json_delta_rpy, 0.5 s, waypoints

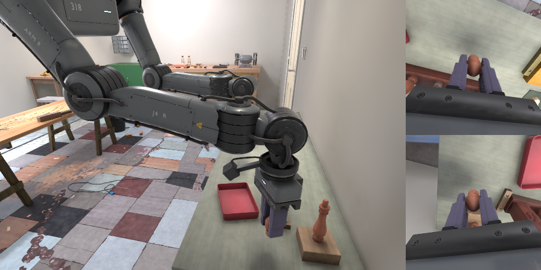R 608 -264 763, 0 0 -100, -42 91 0, 25. L 517 98 767, 0 0 -100, -13 99 0, 25. Base. Camera 570 -662 1123, -23 90 -38, 97 24 -3

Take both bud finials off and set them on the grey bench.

{"right": {"position": {"x": -0.7, "y": 0.0, "z": -51.1}, "rotation": {"roll": 0.0, "pitch": 0.0, "yaw": -5.0}, "grip": 0.00}, "left": {"position": {"x": -2.0, "y": -2.7, "z": -54.6}, "rotation": {"roll": 0.0, "pitch": 0.0, "yaw": -7.5}, "grip": 0.00}, "base": {"forward": 0.0, "left": -0.2, "turn_left": 0.0}}
